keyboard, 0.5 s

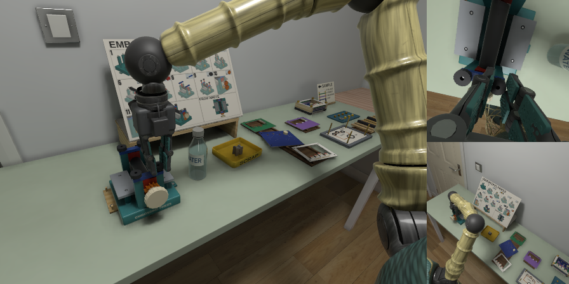R -120 307 434, 0 100 -1, 86 1 51, 21. Base. Camera 458, 2 49 87, 100 -5 0

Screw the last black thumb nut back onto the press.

> e64 x8
